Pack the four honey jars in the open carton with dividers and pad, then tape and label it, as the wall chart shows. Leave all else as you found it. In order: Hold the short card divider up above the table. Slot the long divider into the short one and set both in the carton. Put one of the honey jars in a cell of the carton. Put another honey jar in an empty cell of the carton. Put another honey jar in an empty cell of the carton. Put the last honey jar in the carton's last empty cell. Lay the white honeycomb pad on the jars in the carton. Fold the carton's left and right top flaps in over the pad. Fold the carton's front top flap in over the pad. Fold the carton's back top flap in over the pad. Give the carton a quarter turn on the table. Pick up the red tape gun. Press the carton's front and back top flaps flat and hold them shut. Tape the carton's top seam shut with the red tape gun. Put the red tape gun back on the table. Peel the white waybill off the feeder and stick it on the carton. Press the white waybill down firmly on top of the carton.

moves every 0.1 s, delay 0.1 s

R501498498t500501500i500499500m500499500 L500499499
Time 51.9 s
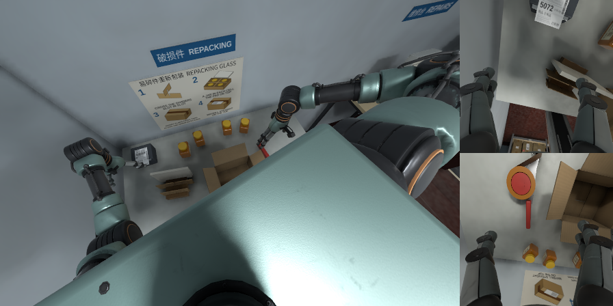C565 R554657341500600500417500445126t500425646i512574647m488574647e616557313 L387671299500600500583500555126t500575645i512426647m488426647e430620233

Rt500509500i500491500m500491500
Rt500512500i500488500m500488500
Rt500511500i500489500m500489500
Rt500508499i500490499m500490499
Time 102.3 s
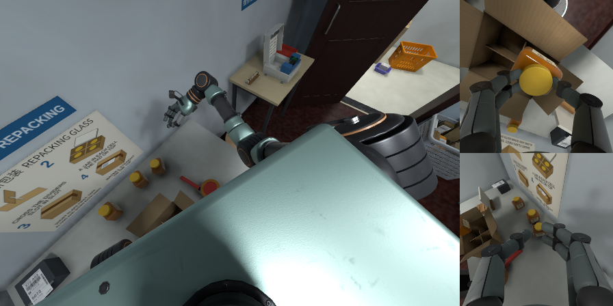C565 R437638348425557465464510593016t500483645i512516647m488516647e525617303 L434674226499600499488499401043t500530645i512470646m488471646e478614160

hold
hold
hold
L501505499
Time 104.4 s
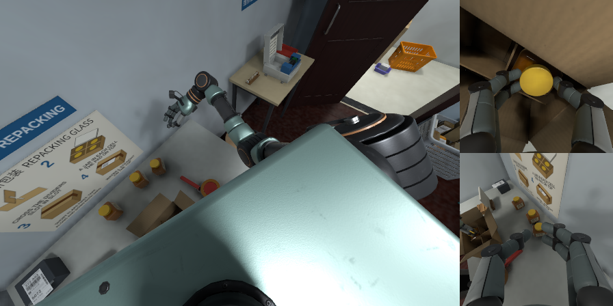C565 R437638348425557465464510593016t500483645i512516647m488516647e525617303 L434705226499600499488499401048t500534645i512468646m488469646e475618164

hold
Lm500498500
Lt500501500
Li500499500
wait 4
L500500498
hold
hold
hold
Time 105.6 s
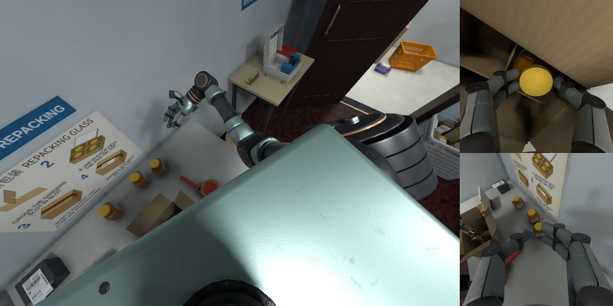C565 R437638348425557465464510593016t500483645i512516647m488516647e525617303 L434705226499600499488499401054t500536645i512465646m488465646e475618164

L500491499
L500480499i500499501
L499465500
L496454501t500505500i500496500m500495500
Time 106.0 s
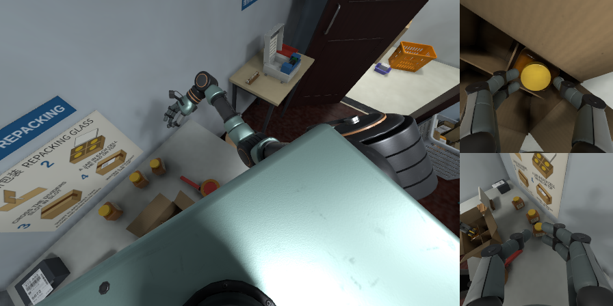C565 R437638348425557465464510593016t500483645i512516647m488516647e525617303 L434699226499600499488499401055t500536645i512464646m488465646e476617163

L484450507500499499500t500506500i500495500m500494501
L469453513499497499500t500505500
L453466520499496499500
L444480524499495500500m500499500
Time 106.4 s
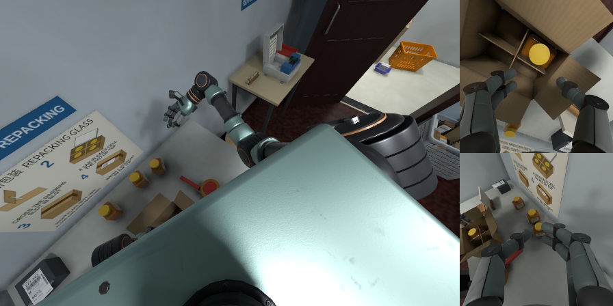C565 R437638348425557465464510593016t500483645i512516647m488516647e524617303 L424680230500600498490498400065t500542645i512460647m488460647e465618160

L440493525499493500500
L440499526499491501500
L441502526499490501500
L442503525499489501500
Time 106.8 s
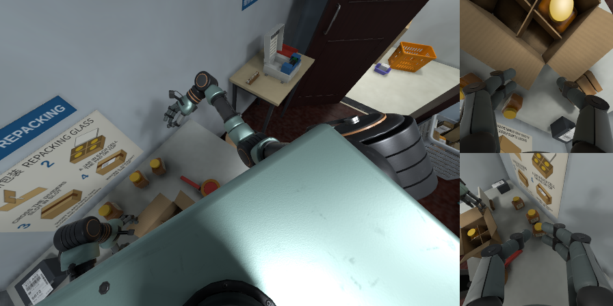C565 R437638348426557465464510593016t500483645i512516647m488516647e525617303 L397678241500600496503496400066t500542645i512459647m488459647e432622172

L441504526500487502500
L441505526501486502500
L442504525502486501500
L442504524502486501500
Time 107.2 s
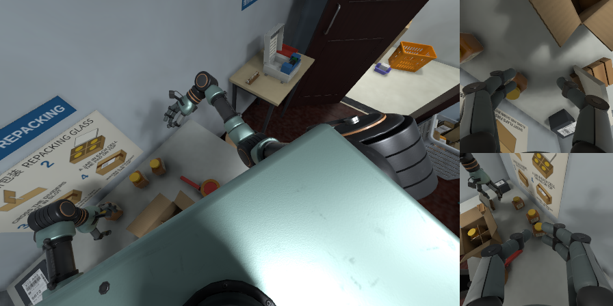C565 R437638347425557465464510593016t500483645i512516647m488516647e525617303 L374680251500600496520496402066t500542645i512459647m488459647e420622184

L445504523502487501500
L450503522502489500500
L463502517502492500500
L476501511501495501500
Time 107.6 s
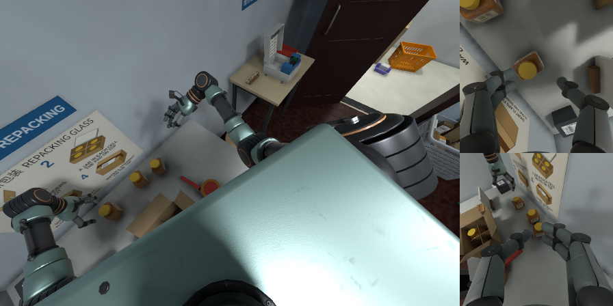C565 R438638347426557465464510593016t500483645i512516647m488516647e526617302 L350682261501600499538499408066t500542645i512459647m488459647e406615205

L490500504
L498499500501499501500
hold
hold
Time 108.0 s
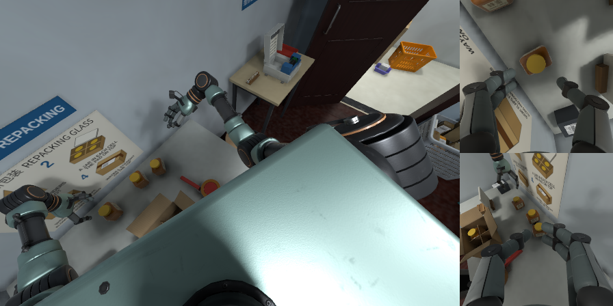C565 R438638347425557465464510593016t500483645i512516647m488516647e526617302 L347682262500600500541500409066t500542645i512459647m488459647e405614207

hold
L502499500
R501501500 L502501500
R501508500e499508502 L502507500e500508503
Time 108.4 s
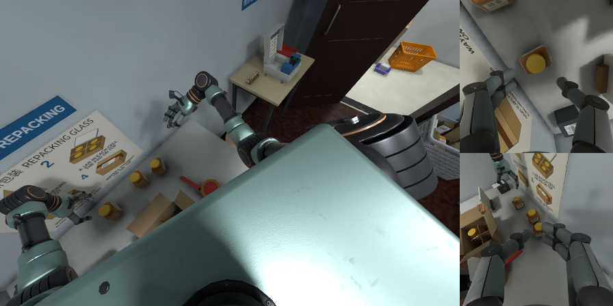C565 R437638347426557465464510593016t500483645i512516647m488516647e526617302 L347682262500600500541500409066t500542645i512459647m488459647e405614207

R502516499e499517501 L501515499e499517503
R502521499e499522501 L501521499e499522503
R501520500e499521502 L501520500e499521503
R501515500e499516502 L501514500e500517502
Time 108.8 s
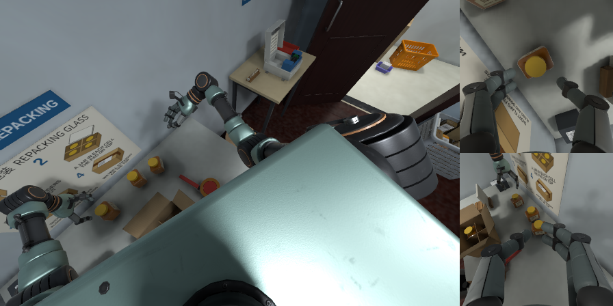C565 R438639347426557465464510593016t500483645i512516647m488516647e525616302 L347683262500600500541500409066t500542645i512459647m488459647e405613207

Re499508501 L501505499e499508502
hold
hold
hold
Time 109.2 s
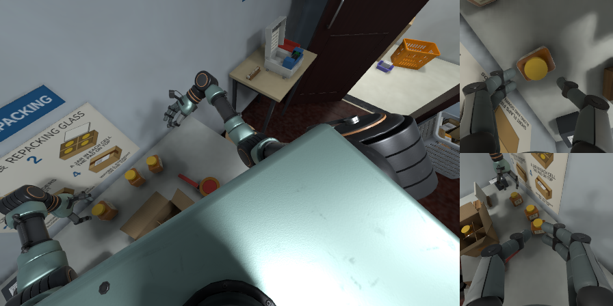C565 R438638347425557465464510593016t500483645i512516647m488516647e526617302 L347682262500600500540500409066t500542645i512459647m488459647e405614207

R501500499
L501500500
L501505500
L502512500
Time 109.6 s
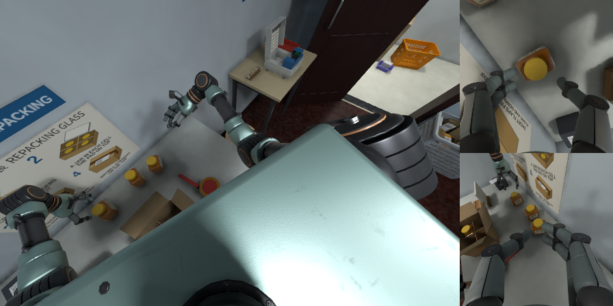C565 R437638347426557465464510593016t500483645i512516647m488516647e525617302 L347682262500600500541500409066t500542645i512459647m488459647e405614207

L502519500
L501523500
L501521500t500496500i500503500m500503500
L501517499t500497500i500502500
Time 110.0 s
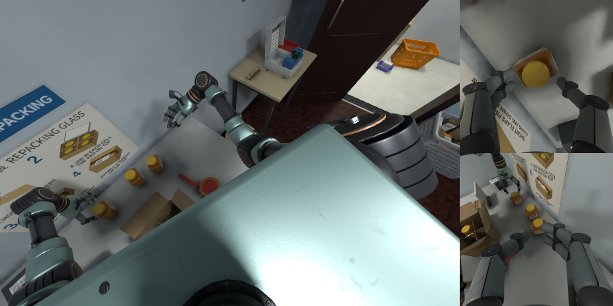C565 R437638347426557465464510593016t500483645i512516647m488516647e525617302 L347692262500600500541500409065t500542645i512460647m488459647e406614211

L501511499t500495500i500504500m500504500
L501507499t500499500i500501500m500501500
hold
Lt500501500
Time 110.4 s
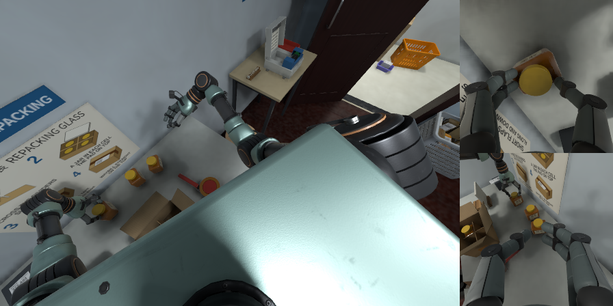C565 R437638347426557465464510593016t500483645i512516647m488516647e525617302 L347696262500600500540500409059t500538645i512462647m488462647e406614213

Lt500501500
Lt500492500i500508500m500509500
Lt500488500i500512500m500512500
Lt500488500i500512500m500512500
Lt500497499i500503499m500503499
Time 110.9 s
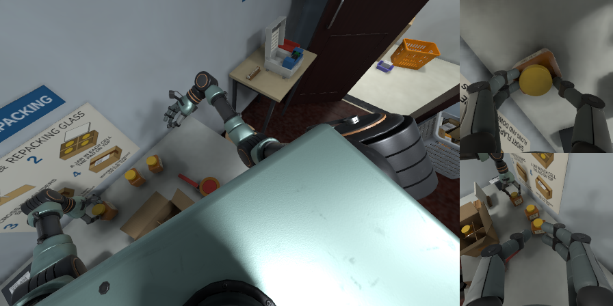C565 R437638347426557465464510593016t500483645i512516647m488516647e525617302 L347696262500600500540500409046t500532646i512469647m488469647e406614213

Lt500489497i500508498m500508498
Lt500480493i500515495m500515495
Lt500476492i500518495m500518495
Lt500475492i500519495m500519495
Lt500476492m500519495
hold
L502495500i500519495
L502489500
L501481500
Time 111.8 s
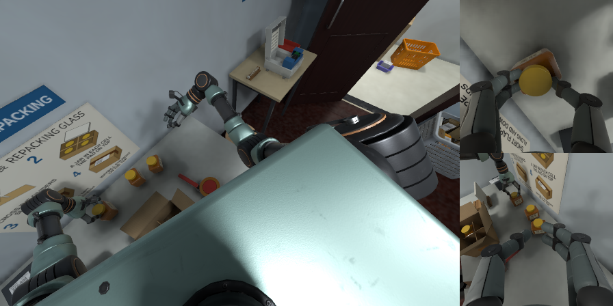C565 R438638347426557465464510593016t500483645i512516647m488516647e526617302 L348696262500600500541500409043t500530645i512470646m488470646e406615212

L500473500
L501473499
hold
L502493500
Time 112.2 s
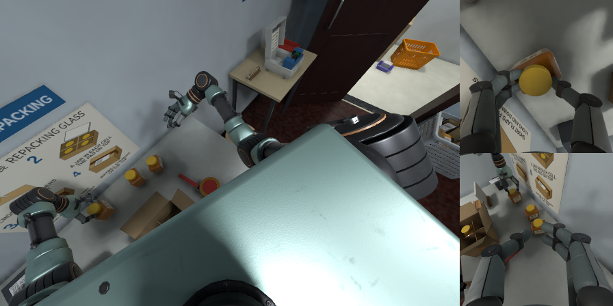C565 R438638347426557465464510593016t500483645i512516647m488516647e526617302 L347687262500600500540500409043t500530645i512470646m488470646e406615209

hold
hold
hold
hold
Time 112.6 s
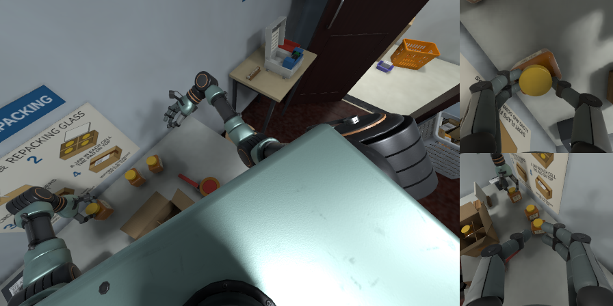C565 R438638347426557465464510593016t500483645i512516647m488516647e526617302 L348687262500600500541500409043t500530645i512470646m488470646e406615209

L502496500
hold
L502496500
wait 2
L502485499499504500500
L503472499499509500500
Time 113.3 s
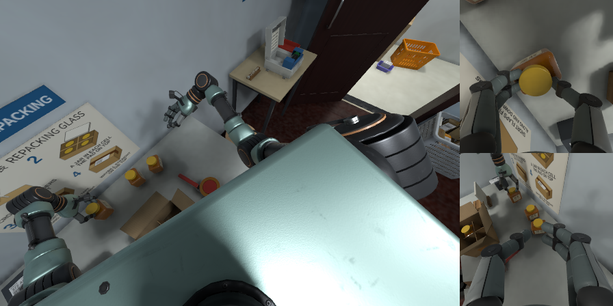C565 R438638347426557465464510593016t500483645i512516647m488516647e526617302 L348687262500600500540500408043t500530645i512470646m488470646e406615208

L506454498499515501500
L511444496499520501500
L519439493499525500500
L527443490498528499500
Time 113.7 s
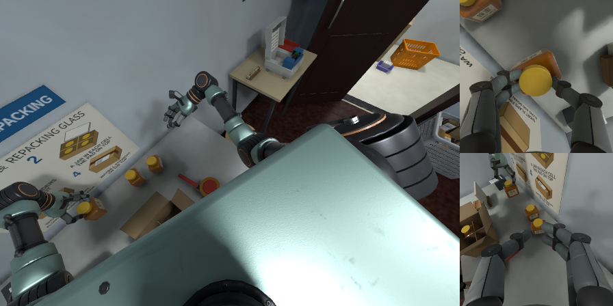C565 R438638347426557465464510593016t500483645i512516647m488516647e526617302 L350668261499600499517499402043t500530645i512470646m488470646e404614201

L538452486498530499500
R502499500 L547461483499531499500
L554475480499530499500
L557484478500531499500
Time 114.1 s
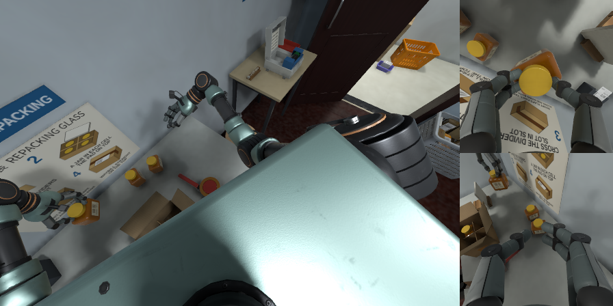C565 R438638347426557465464510593016t500483645i512516647m488516647e526617302 L366651256499600497475497403043t500530645i512470646m488470646e405614188

L559493477501530499500
L559496477501530499500
L560499478502528499500
L561501478503527499500
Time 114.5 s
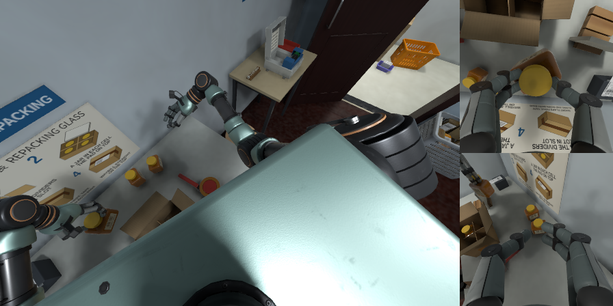C565 R437638347426557465464510593016t500483645i512516647m488516647e526617303 L390648247498600499436498423043t500530645i512470646m488470646e412614172

L560507478503525499500
L555512480501522500500
L544519485499517499500
L533524489496513498500
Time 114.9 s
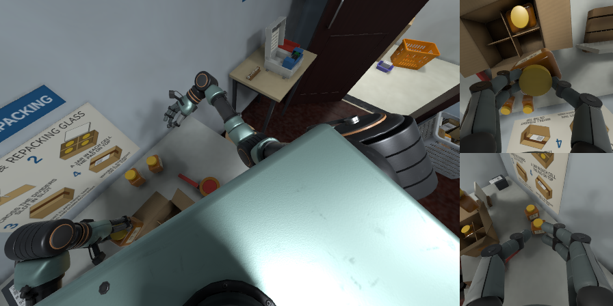C565 R437638348426557465464510593016t500483645i512516647m488516647e525617303 L413653239498600503414500449043t500530645i512470646m488470646e436620164

L518523494496509499500
L509520497498507499500
L502511499
hold
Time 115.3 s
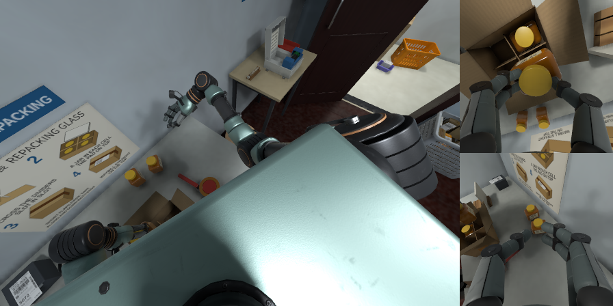C565 R437638348425557465464510593016t500483645i512516647m488516647e525617303 L419662237500600499409500459043t500530645i512470646m488470646e449623166

L501497499
hold
hold
hold
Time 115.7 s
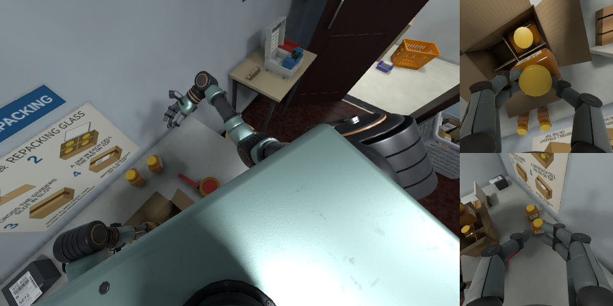C565 R437638348426557465464510593016t500483645i512516647m488516647e525617303 L419663237501600499408500460043t500530645i512470646m488470646e451623166

L501505499
L501514499
L501524499
L501531499
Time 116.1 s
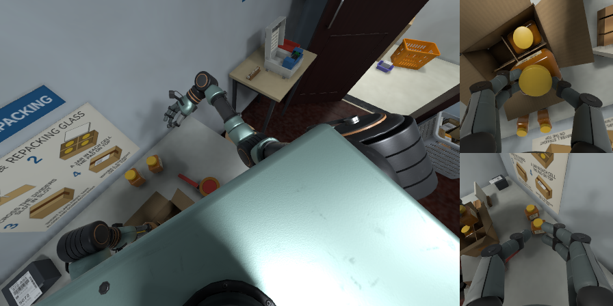C565 R437638348426557465464510593016t500483645i512516647m488516647e525617303 L419666237501600499408500460043t500530645i512470646m488470646e452623166

L501535499
L502535499
L501534499
L501532499
